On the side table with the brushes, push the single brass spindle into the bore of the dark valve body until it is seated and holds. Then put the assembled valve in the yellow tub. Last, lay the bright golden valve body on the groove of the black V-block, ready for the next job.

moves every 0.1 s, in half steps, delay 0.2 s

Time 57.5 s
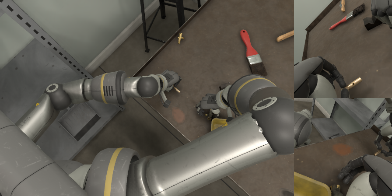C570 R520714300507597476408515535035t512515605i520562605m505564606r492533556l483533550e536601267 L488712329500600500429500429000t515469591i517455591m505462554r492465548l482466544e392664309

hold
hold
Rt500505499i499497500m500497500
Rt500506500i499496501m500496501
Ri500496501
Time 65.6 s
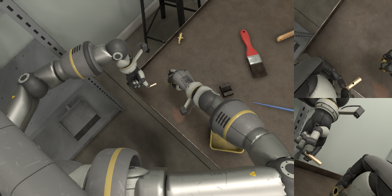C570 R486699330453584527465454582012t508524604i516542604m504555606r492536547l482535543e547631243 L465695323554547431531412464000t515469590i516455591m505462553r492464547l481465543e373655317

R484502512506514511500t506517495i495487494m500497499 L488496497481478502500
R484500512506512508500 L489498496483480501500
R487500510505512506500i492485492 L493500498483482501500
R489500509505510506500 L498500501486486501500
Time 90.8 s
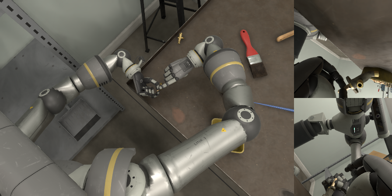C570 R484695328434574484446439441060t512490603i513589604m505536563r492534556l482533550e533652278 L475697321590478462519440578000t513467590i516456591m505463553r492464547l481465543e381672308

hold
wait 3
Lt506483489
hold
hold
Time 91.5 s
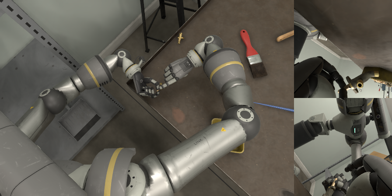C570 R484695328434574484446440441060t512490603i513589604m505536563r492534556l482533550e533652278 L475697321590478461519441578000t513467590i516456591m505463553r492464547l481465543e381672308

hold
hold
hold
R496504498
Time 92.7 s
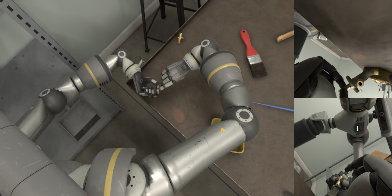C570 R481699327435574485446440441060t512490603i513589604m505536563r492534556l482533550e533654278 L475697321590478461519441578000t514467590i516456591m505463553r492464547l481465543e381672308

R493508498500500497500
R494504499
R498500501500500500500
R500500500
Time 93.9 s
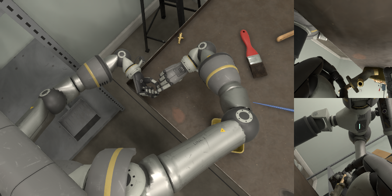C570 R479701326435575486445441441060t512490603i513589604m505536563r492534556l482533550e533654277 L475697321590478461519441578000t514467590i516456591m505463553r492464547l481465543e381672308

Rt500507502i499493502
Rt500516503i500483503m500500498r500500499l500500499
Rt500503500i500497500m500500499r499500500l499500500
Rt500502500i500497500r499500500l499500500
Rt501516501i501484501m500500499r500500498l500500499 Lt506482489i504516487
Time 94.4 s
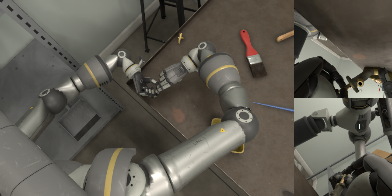C570 R479700326435575486445441441046t512499606i512578606m505536562r492534555l482533550e533654277 L475697321590478461519441578000t514467590i516456591m505463553r492464547l481465543e381672308

Rt501531500i502469499m500500497l501501498
Rt501528500i502472499r501500497
Rt501519498i502477498m500500497l501501498
Rt499487498i500500498m500500502r500500502l500499502
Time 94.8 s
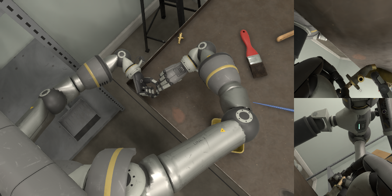C570 R478700326435575486445441441025t513516606i512570607m505537560r492534554l482533548e533654278 L475698321590478462519441578000t518467590i516456591m505463553r492464547l481465543e381672308

Rt499482499i500507498m500500504r500500502 Lt497485489
Rt499480500i501512498
Rt500486500i501513499r500500501l500500501
Rt500490500i501512499
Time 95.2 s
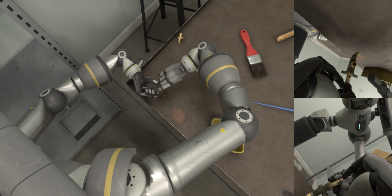C570 R479700326435575486445441441030t513511605i512571605m505536561r492534554l482533550e533654277 L476697321589478461519441578000t523464590i516456591m505463553r492464547l481465543e381672308

Ri500504500
Ri500499501 Lt494486490i504516486
Ri500497501
R503498500
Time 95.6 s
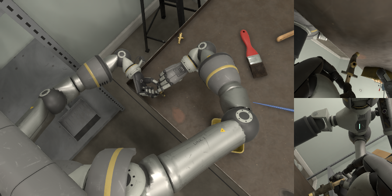C570 R479701326435575486445441441047t512499605i513582604m505536562r492534555l482533550e533654277 L475697321590478461519441578000t523464590i516456591m505463553r492464547l481465543e381672308

R507496500498500497500
R513494500494502495500
R518492501491504495500
R522490503488504491500
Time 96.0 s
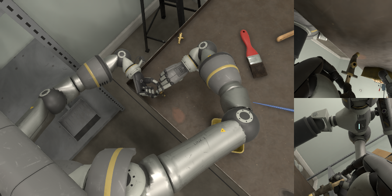C570 R480700326437576485444441442047t513499605i513580605m505536562r492534555l482533550e533654277 L475697321590478461519441578000t523464590i516456591m505463553r492464547l481465543e381672308

R525490503487504490500 Lt493487490i504517486
R524492505483504488500
R521494504481506485500
R514496505479506483500
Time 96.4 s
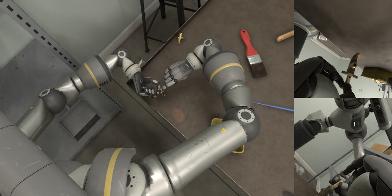C570 R485698326441578480438440449047t513499605i513580605m505536562r492534555l482533550e533653277 L475697321590478461519441578000t522465590i516456591m505463553r492464547l481465543e381672308

R508500507478506484500
R503504510477506483500
R500506510477506483500 Lt493486490i504517485
R502506509477508483500
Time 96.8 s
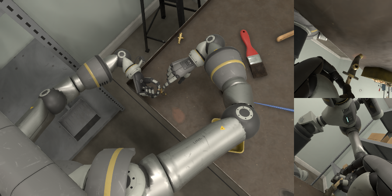C570 R488698327450581469429441462047t513499605i513580605m505536562r492534555l482533550e533652279 L475697321590478461519441578000t521465590i516456591m505463553r492464547l481465543e381672308

R502506509477508483500
R502506509477506483500
R502506509477506483500e489494519
R502506509477508483500
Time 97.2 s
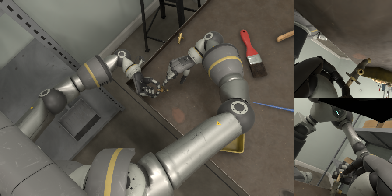C570 R489699329458580457420446476047t513499605i513580605m505536562r492534555l482533550e530652283 L475697321590478461519441578000t518466590i516456591m505463553r492464547l481465543e381672308

R503506510478508481500
R503506508477506483500
R500506507478506484500
R498506507477506483500
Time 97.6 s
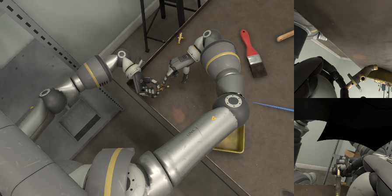C570 R489700330467577446412454489047t513499605i513580605m505536562r492534555l482533550e528651287 L475697321590478461519441578000t514467590i516456591m505463553r492464547l481465543e381672308

R494504505477506483500
R490504503477508483500
R487504500478508481500
R484504499478506481500
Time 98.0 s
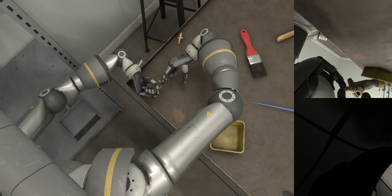C570 R489701331473570434406465501047t513499605i513580605m505536562r492534555l482533550e525652290 L475697321590478461519441578000t509466589i516456591m505463553r492464547l481465543e381672308

R484506499477506483500i499499500 Lt506486492
R486508498477506483500i499500500
R486506498477508483500
R484506499477508483500i498501500
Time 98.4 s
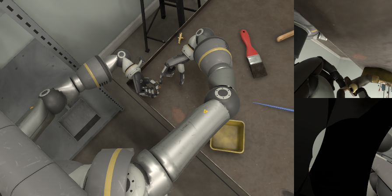C570 R486702331478561424403479511046t513499605i514579606m505536562r492534555l482533550e523652292 L475698321590478462519441578000t509466589i516457590m505463553r492464547l481465543e381672308

R484506499477506483500 Lt508484491
R487508500478506481500i498502499
R489508499479506483500
R489506499481506485500
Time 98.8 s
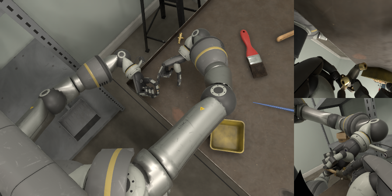C570 R483702331481549415402494519046t513499605i513578606m505536562r492534555l482533550e521653294 L475697321590478462519441578000t509467590i516457590m505463553r492464547l481465543e381672308

R489504499483504488500i499502500
R492502499487502490500i500501500
R494502499491502492500i501499500
R496502498494502495500
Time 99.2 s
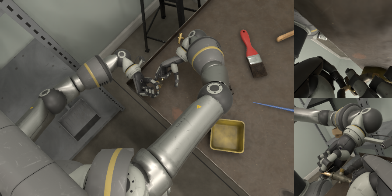C570 R481703330482539410403507522047t513499605i511581605m505536562r492534555l482533550e519653296 L476697321590478462519441578000t509467589i516457590m505463553r492464547l481465543e381672308

hold
R500500500 Lt509483491i504516487
hold
Rm501500500
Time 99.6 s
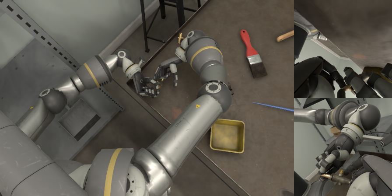C570 R480703330482536409403511523046t513499605i512579605m505536562r492534555l482533550e518653297 L475697321590478461519441578000t509467589i516457590m505463553r492464547l481465543e381672308

hold
R497500500500498497500t500502500i500495501
R493500500497494490500t500505500i500492501
R490500503495490484500t500509500i500489500m499500500 Lt510483490
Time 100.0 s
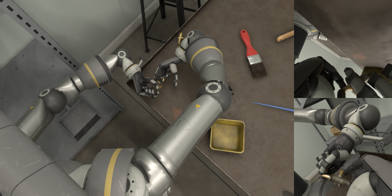C570 R480703330482536409403511523046t513499605i512579605m506536562r492534555l482533550e518653297 L475697321590478461519441578000t509467590i516457591m505463553r492464547l481465543e381672308

R488500501494488482500t500510500i500497500
R488498501494486482500t500503500i500498500
R488498501495486481500t500502500i500498500
R487500503495488481500t500502500 L500500500
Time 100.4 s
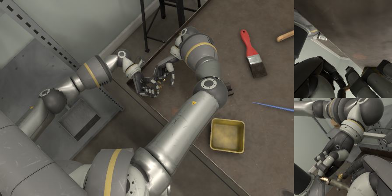C570 R479703330494534406404523515033t513508605i512570606m505536562r492534555l482533550e516652299 L475697321590478461519441578000t510467589i516457591m505463553r492464547l481465543e381672308

R488500504495488481500
R490500503495488484500t501505500i501494500
Rt500499500i500499500
Rt500500499i500501500
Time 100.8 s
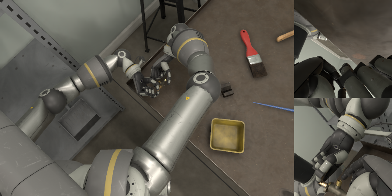C570 R476703331507531405407537505029t513510605i512568605m505536562r492534555l482533550e511650303 L476697321590478461519441578000t510467589i516457591m505463553r492464547l481465543e381672308

Rt500499500
hold
R503500500500502497500t500503500i500496500 Lt510483490i504515486
R507496500502506493500t500506500i500493500
R510494500502508493500t500509500i500490500
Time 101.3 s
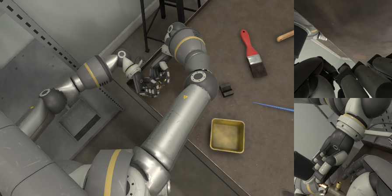C570 R476703331510530405408539503029t513511605i513568606m505536562r492534555l482533550e510650304 L475697321590478461519441578000t510467589i516457591m505463553r492464547l481465543e381672308

R506496501502506496500t500511500i500489500
Rt500511500i501488500
Rt500510500i500494500
Rt500504500i500495500
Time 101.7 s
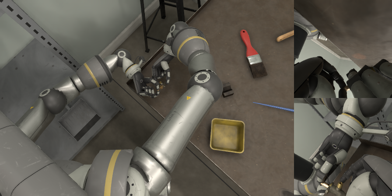C570 R477702331507531405410542507016t513519605i513558606m505536562r492534555l482533550e512649303 L475697321590478461519441578000t512467590i516457591m505463553r492464547l481465543e381672308

Rt500504500i500498500
Rt500504499i501492498
Rt500502500i500499500
hold
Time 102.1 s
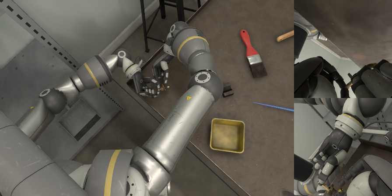C570 R477702331507531405410542508004t513527605i513551606m505536562r492534555l482533550e512649303 L475697321590478461519441578000t516467590i516456591m505463553r492464547l481465543e381672308

hold
Ri500501500
Rt500498500i500502500 Lt499487493i503514489
Rt500495500i500506500 Lt499490495i503511491
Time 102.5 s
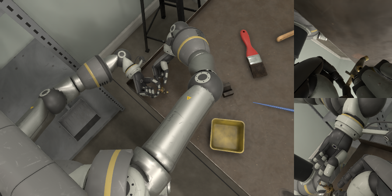C570 R477702331506531405410542508001t513529605i513549606m505536562r492534555l482533550e512649303 L475697321590478461519441578000t520467590i516456591m505463553r492464547l481465543e381672308

Rt500491500i499509500 Lt497492497i502510493
Rt500489500i499511500 Lt497494497i502508493
Rt500488500i500511500 Li502508494
Rt500490500i500510500 Lt497495497i502508494
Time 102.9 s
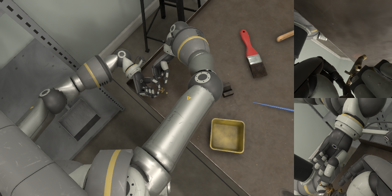C570 R477702331507531405410542508008t513525605i513554606m505536562r492534555l482533550e512649303 L475697321590478461519441578000t521466590i516456591m505463553r492464547l481465543e381672308

Lt497495498i502507495
Lt497495498
Lt497495498
hold
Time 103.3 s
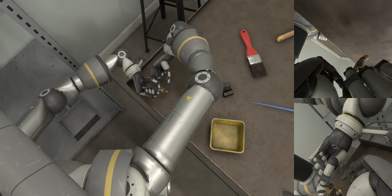C570 R477702331507531405410542508026t513513605i513566606m505536562r492534555l482533550e512649303 L475697321590478461519441578000t519467590i516456591m505463553r492464547l481465543e381672308

hold
Li501506495
hold
hold
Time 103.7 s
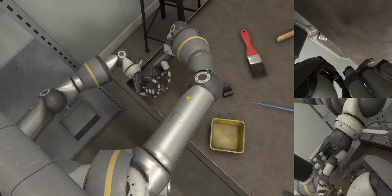C570 R477702331507531405410542508028t513512605i513567606m505536562r492534555l482533550e512649303 L475697321590478461519441578000t518468591i516456591m505463553r492464547l481465543e381672308

hold
hold
hold
hold
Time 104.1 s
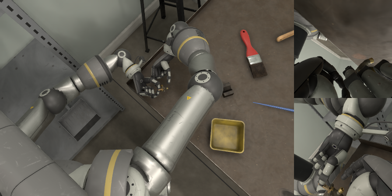C570 R477702331507531405410542508028t513511605i513567606m505536562r492534555l482533550e512649303 L475697321590478461519441578000t517468591i516456591m505463553r492464547l481465543e381672308

hold
hold
hold
hold
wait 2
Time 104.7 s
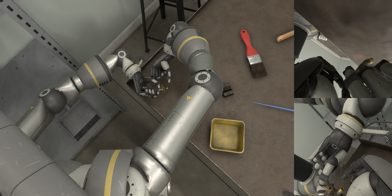C570 R477702331507531405410542508028t513511605i513567606m505536562r492534555l482533550e512649303 L475697321590478461519441578000t517468591i516456590m505463553r492464547l481465543e381672308

Lt498495497i501506496
hold
hold
hold
hold
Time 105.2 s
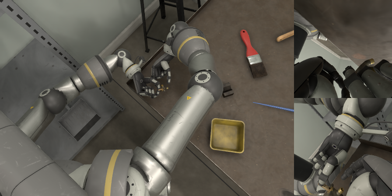C570 R477702331507531405410542508028t513511605i513567606m505536562r492534555l482533550e512649303 L475697321590478461519441578000t517468591i516456590m505463553r492464547l481465543e381672308

hold
hold
hold
hold
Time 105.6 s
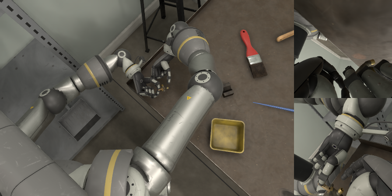C570 R477702331507531405410542508028t513511605i513567606m505536562r492534555l482533550e512649303 L475697321590478461519441578000t516468591i516456590m505463553r492464547l481465543e381672308

hold
hold
hold
hold
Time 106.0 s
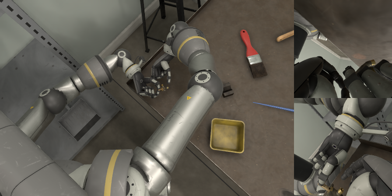C570 R477702331507531405410542508028t513511605i513567606m505536562r492534555l482533550e512649303 L475697321590478461519441578000t516468591i516456590m505463553r492464547l481465543e381672308

hold
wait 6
Lt498494497i501505498
hold
R500502497503500500500t500505500i500496500
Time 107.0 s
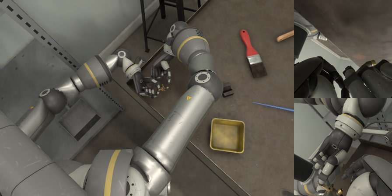C570 R477702331507531405410542508028t513511605i513567606m505536562r492534555l482533550e512649303 L475697321590478461519441578000t516468591i516456590m505463553r492464547l481465543e381672308

R502504493510498503500i500495500
R503502490512498503500t500503500i500498500
R501502489514498502500t500507499i500493499m500500499r500500499l500500499 Lt499497497i500503498
R500504487514498502500t500501500i500498500m501500500r500500501l501500500 Li500503499m500500502r500501501l501501501
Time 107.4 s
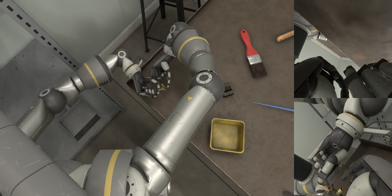C570 R478702330507534406409541508023t513515605i513564606m505536562r492534555l482533550e514648302 L475697321590478461519441578000t514468591i516456590m505463553r492464547l481465543e381672308

R501504489512498503500t500505499i500494499r499500500l500500499
R501504489512500503500t500498500i500501500m500500501r500500501l500500501
R501504489515500503500e521486484 Lt502496498i501503499m500500501r500500501l500500501
R501504492512498503500 Lt502495499
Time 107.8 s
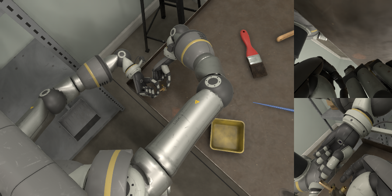C570 R478703328508543410408539511017t513518604i513560605m506536562r492533555l482533550e518646298 L475697321590478461519441578000t514467590i516457590m505463554r492464548l482465543e381672308

Rt500499500 Lt502495498i501504498m500500499r499500500
R500502497 Lt501494498i500505498r499500499l500500499
Lt501494497r500499498
Lm500500499
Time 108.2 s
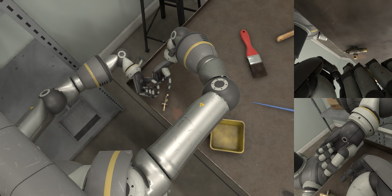C570 R478704326507551414408536513019t513517604i513561605m505536563r492534556l482533551e521644296 L475697321590478461519440578000t514466590i517458590m505463555r492465549l482465544e381672308

Ll500499499
Lt501493497i501505497
hold
hold
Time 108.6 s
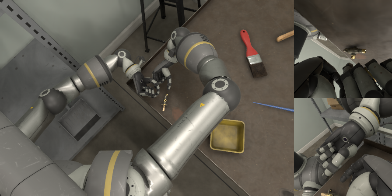C570 R478704326507551414408536513019t513517604i513561605m505536563r492534556l482533551e522644296 L476697321590478461519440578000t514466590i516458591m505463553r492464547l482465543e381672308

R503498500503500500500t500499500i500501500 L497494500503500498500i501506497
R507498502507498500500 L494490499508502494500
R511496501513498500500 L489484499513502490500
R510494500516498501500 L486480498516502488500t502493496i501506496
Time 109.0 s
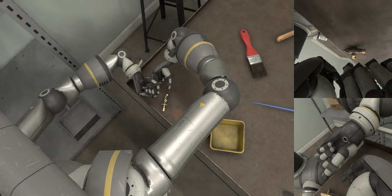C570 R478704326507551414408536513019t513517604i513561605m505536563r492534556l482533551e522644296 L475697321589478461519440578000t514466590i516458591m505463553r492464547l481465543e380672308

R512494499518498501500 L483478498519504483500
R510496497521496501500 L482476499523506480500
R509498495524496502500 L480476500524506479500e470492510
R505498494527496502500 L480478503527506479500
